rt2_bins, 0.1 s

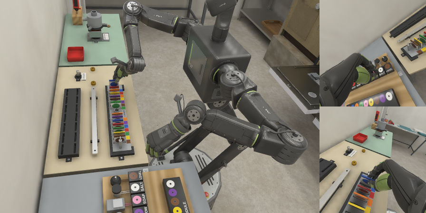R 430 -222 94, 38 -7 -92, -8 -100 4, 0, tips 15 39 124, 24 54 125, 6 53 125, -10 43 56, -22 41 51. L 382 364 206, 1 0 -100, -100 0 -1, 0, tips 15 -42 124, 24 -50 125, 6 -50 125, -10 -42 60, -22 -40 55. Base. Camera 594 897 947, -27 -69 -67, -96 28 9

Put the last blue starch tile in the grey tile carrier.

0 128 128 126 132 131 130 255 128 127 129 128 129 129 128 128 128 128 128 128 128 128 128 128 128 128 128 128 128 255 128 128 128 128 128 128 128 128 128 128 128 128 128 128 128 128 128 128
